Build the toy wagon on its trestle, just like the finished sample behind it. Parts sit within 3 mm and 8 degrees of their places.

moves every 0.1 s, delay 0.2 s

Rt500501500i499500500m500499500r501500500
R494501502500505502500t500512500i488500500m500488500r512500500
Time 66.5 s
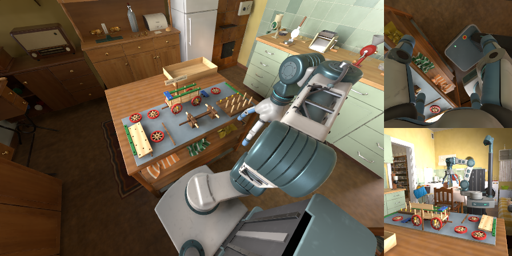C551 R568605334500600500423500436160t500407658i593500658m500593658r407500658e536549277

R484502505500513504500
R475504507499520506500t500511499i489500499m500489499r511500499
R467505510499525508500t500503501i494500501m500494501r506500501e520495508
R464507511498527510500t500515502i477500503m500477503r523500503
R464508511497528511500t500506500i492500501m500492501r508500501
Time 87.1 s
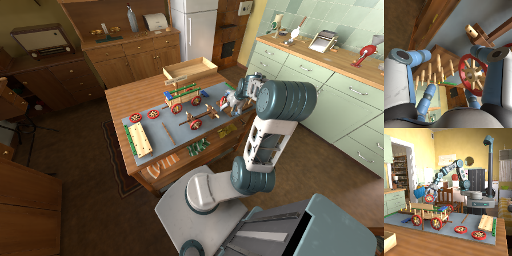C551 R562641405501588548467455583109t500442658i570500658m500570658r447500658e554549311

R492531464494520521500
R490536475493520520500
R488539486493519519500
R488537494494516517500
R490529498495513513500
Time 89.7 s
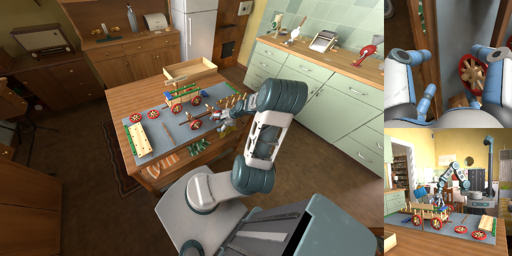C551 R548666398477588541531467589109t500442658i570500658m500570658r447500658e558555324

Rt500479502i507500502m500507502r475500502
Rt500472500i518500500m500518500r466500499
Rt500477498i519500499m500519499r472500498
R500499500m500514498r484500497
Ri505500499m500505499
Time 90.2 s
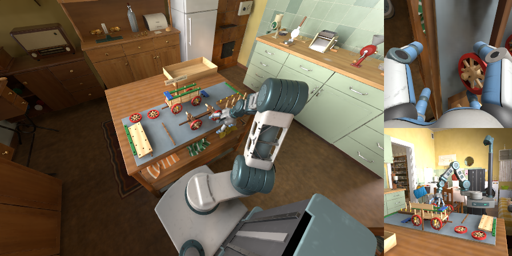C551 R548665398477588541531467589151t500415659i585500659m500585659r417500659e558555324

R500492500
R499478501
R494463502t500511500i489500500m500489500r510500500
R485453502t500503501i496500501m500496501r505500502e490488473
R473451504t500502500i498500500m500498500r504500500e487490475
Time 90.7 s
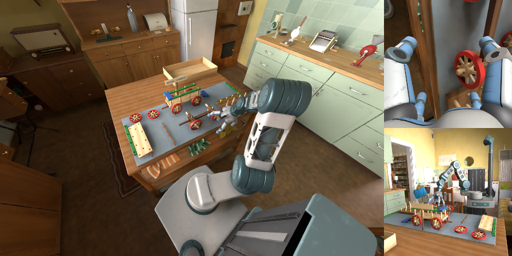C551 R547657399477588541531467589155t500413658i588500658m500587658r413500658e556552319

R460456506t500503499i497500499m500497499r504500499
R449465509t500503499i498500499m500498499r502500499
R442475511500501499500t500504499i497500499m500497499r504500499
R438483510499506497500t500501500i499500500m500499500r502500500
R435489511498512495500t500506501i492500501m500492501r509500501
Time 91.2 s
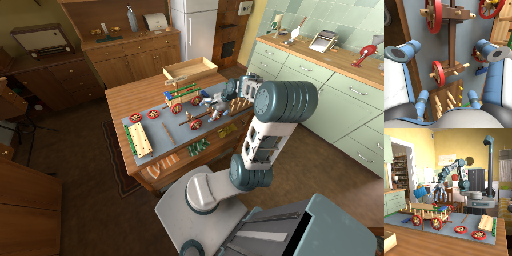C551 R526636402478588541531467589144t500419657i582500658m500582658r419500657e548547311

R434492511500515493500t500501500i498500500m500498500r501500500
R434495510505516491500t500504501i495500501m500495501r505500501
R434498510509516491500t500498499i501500499m500502499r497500499
R434500510512514492500t500499500r497500500
R435503510515511494500
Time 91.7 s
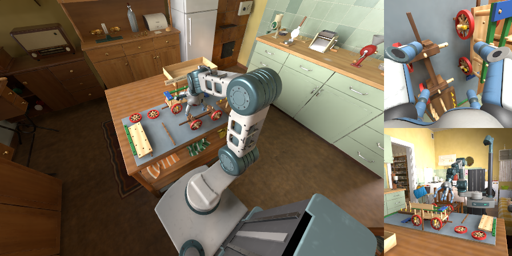C551 R493632408499588548549459577135t500423658i577500658m500577658r425500658e530547323

R435505510519509496500m500501500r498500500e434516520
R436507509521506498500e433521514
R437510509523504500500
R439513509525500503500
R443516509528497506500
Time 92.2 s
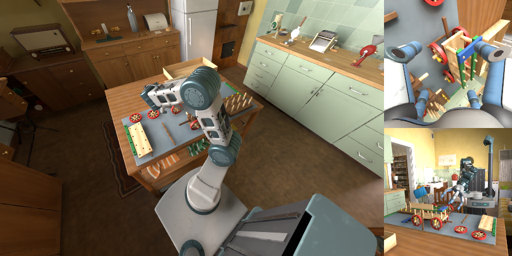C551 R459634414512568572557436552139t500421658i579500657m500579657r421500658e497555333

R448519508528494509500
R452525508527491511500
R459529507524489512500
R467529506520489511500e468556500
R478522504514491508500e481545501
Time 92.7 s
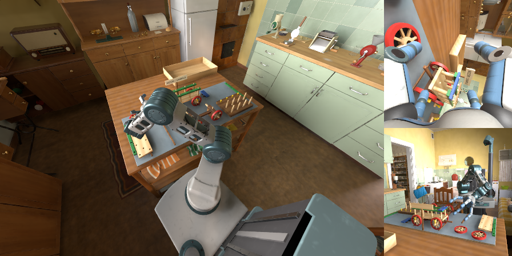C551 R432643419496530595565428525139t500421658i579500657m500579658r421500658e469577333

Re491522502
R499504501
hold
hold
hold
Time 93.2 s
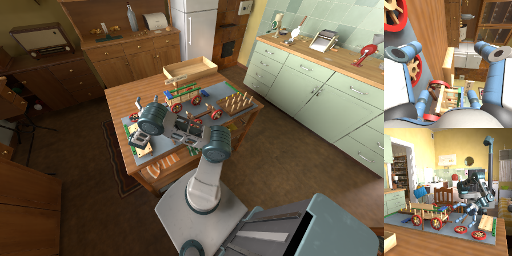C551 R426647420487517598568430522139t500421658i579500657m500579658r421500658e463586333

hold
hold
R500501501
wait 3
R500508505
R500516509
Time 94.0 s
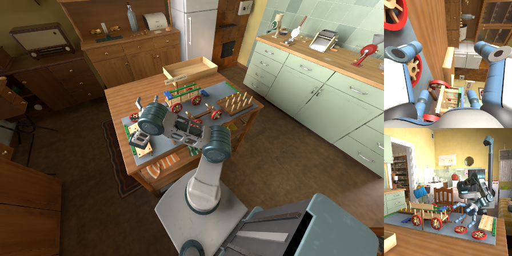C551 R426648420487517598568430522139t500421658i579500657m500579658r421500658e463587333

R499520510
R499518506
R500515503
R500511501
R500506500
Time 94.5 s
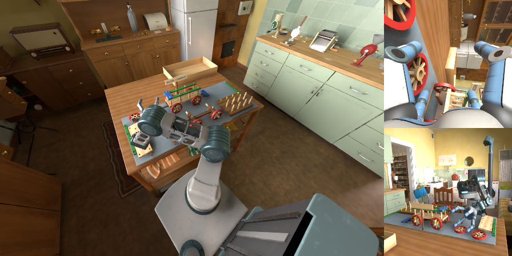C551 R426656424487517598568430522139t500421658i579500657m500579658r421500658e460594336

hold
Rt500510500i487500501m500488500r511500500
hold
R500504500t500510500i488500500m500489500r511500500
Rt500497500i490500500m500489500r497500500
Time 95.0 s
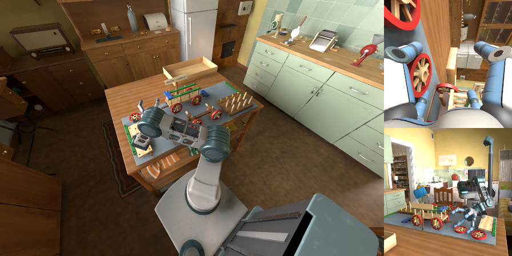C551 R426657424487517598568430522127t500427658i573500658m500574658r427500658e460595336

Rt500502500i499500500m500497500r504500500
Rt500507500i494500500m500493500r511500500
R500502500t500512500i489500500m500489500r518500500
Rm500489500r518500501
hold
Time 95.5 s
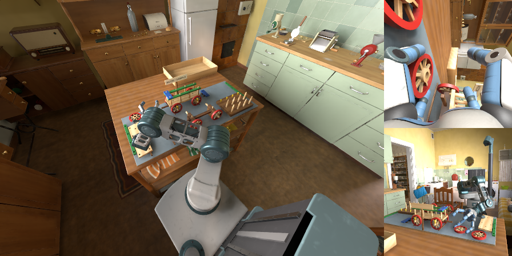C551 R426658424487517598568430522114t500429658i562500658m500562658r429500657e460595336

hold
hold
R501493500494500497500
R503486499487500494500
R507485498480499492500
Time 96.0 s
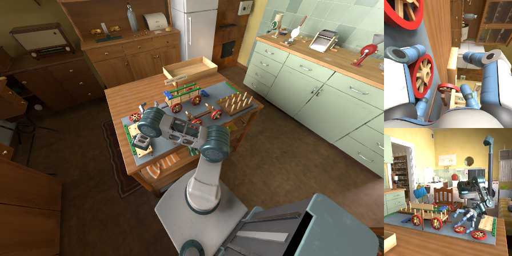C551 R426657424487521597567430524104t500430657i553500658m500553658r429500658e461592336

R508490498475499490500
R508493498473498489500
R507494498473497489500
R508495498473497489500
R508497498472496490500
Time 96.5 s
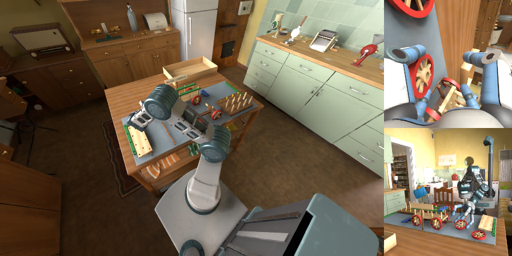C551 R430653422492560580554435554104t500430657i552500658m500553658r429500658e475569340

R507499498472496491500
R507501500472495491500
R505504501472495492500
R504506501472495493500
R503508501471494493500
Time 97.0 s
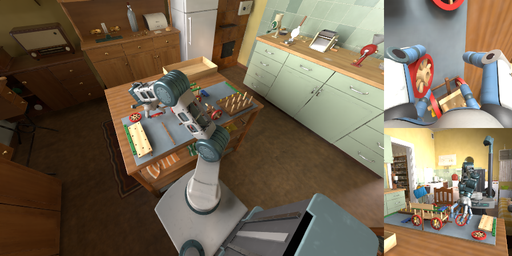C551 R434654420500591542539462584104t500430657i552500658m500553658r429500658e481564350

R502509502471494494500
R501510503473495495500
R501510503475495496500
R501511502482496498500
R502512502489498499500
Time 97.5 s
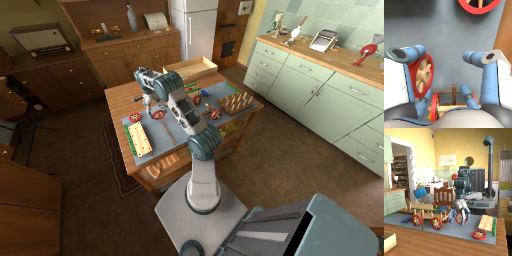C551 R434659419508600495527503596104t500430657i552500658m500553658r429500658e473577368

R501510500
R500508500
R500504500500500500500
hold
hold
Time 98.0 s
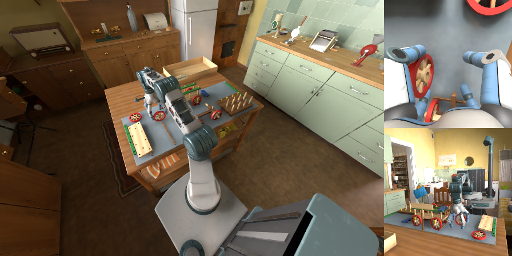C551 R435663419509598485525512596104t500430657i552500658m500553658r429500658e471583373

Rt500508500r513500500
Rt500503500r504500500
R500501500t500499500i501500500m500501500r499500500
Rt500497500i504500500m500504500r497500500
Rt500495500i506500500m500506500r496500500
Rt500485500i526500500m500526500r485500500
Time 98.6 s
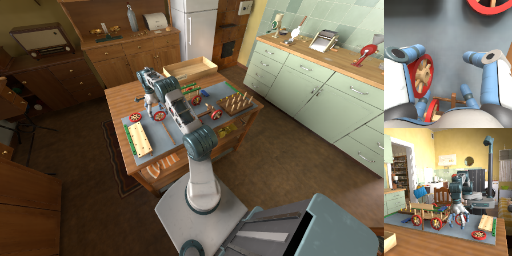C551 R435663419509598485526512596107t500428657i553500658m500554658r427500657e471583373

Rt500486500
Rt500495500i519500499r493500500
Rt500505500r503500500
Rr507500500
hold
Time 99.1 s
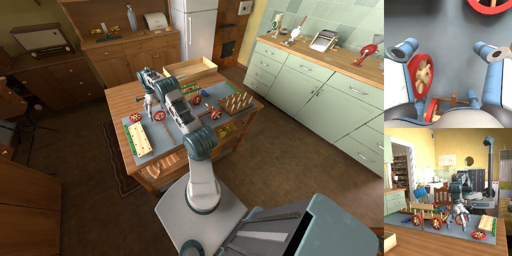C551 R435663419509598485525512596143t500417658i579500658m500579658r415500658e471583373

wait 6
R500499500
hold
hold
hold
R501495498508500505500e518485488
R503489497517501510500
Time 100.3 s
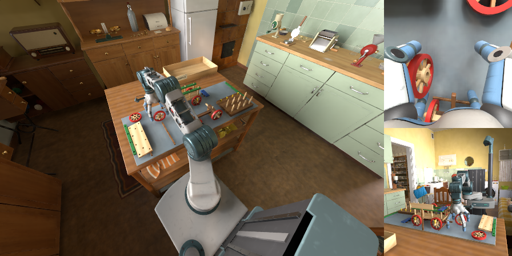C551 R435663419509598485525512596140t500420657i580500658m500579658r420500658e471583373

R506485494522501513500
R504486494524500515500
R503488493525499515500
R506487493525500515500
R505489492525500515500
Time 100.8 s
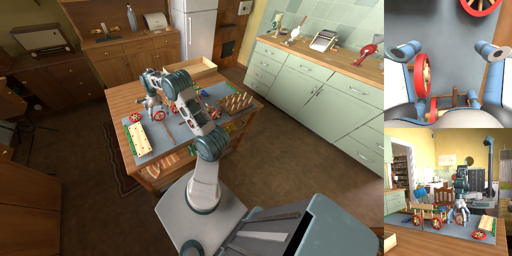C551 R436658418489598519526485595140t500420657i580500657m500579658r420500658e490565355

R505491492525500515500
R506492491525500515500
R506493490524500514500
R504495491521500512500
R503496493517500510500
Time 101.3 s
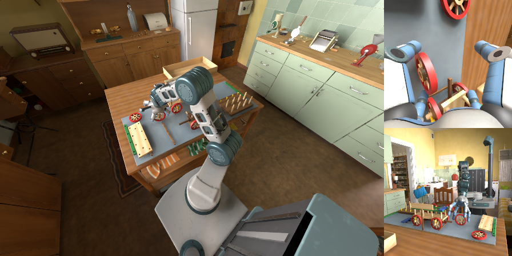C551 R438652415466574558535452581140t500420657i580500657m500579658r420500658e501558340

R501498496510500506500
hold
hold
hold
hold
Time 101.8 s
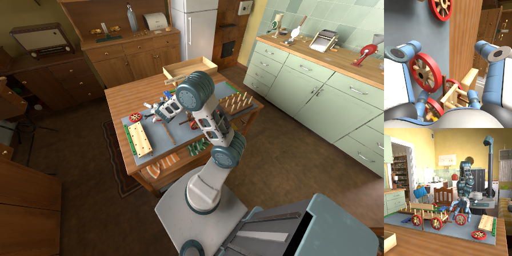C551 R439650413458556572541442570140t500420657i580500657m500579658r420500658e500559337

R500500501500499500500
Rt500506500i494500500m500495500r506500500
R500501501t500512500i488500500m500489500r512500500
Rt500512500i488500500m500489500r512500500
Rt500512500i488500500m500489500r512500500
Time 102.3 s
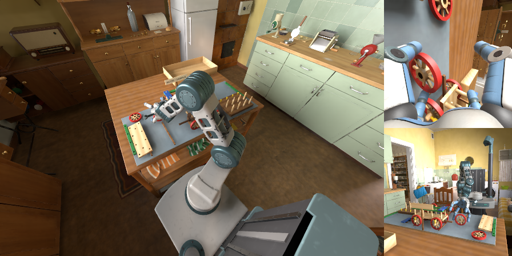C551 R439650413458556571541441570130t500426657i575500658m500575658r425500658e500559337

Rt500498500i488500500m500489500r498500500
Ri488500500m500489500
Ri490500500m500489500
Rt500506501i498500500m500499500r506500501
Rt500511501i495500500m500495500r514500501
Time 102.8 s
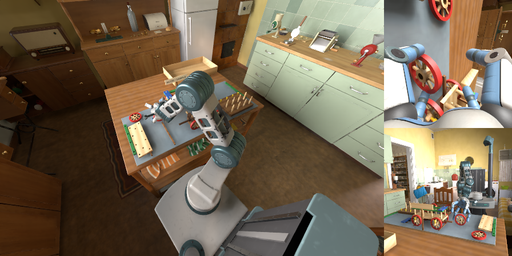C551 R439650413458556571541441570113t500427657i557500658m500559658r426500657e500559337

Rt500515500i489500499m500489499r521500501
Ri488500498r521500500
Rr520500500
hold
Ri499500500
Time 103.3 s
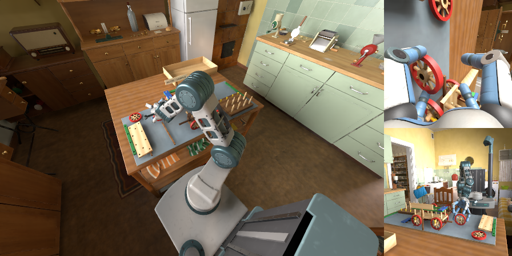C551 R439650413458556571541441570096t500432658i545500656m500547657r428500658e500559337

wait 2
R503482502499500499500
R508463504498501499500
R519452508497501499500
R530454512496502499500
R541463517496502499500
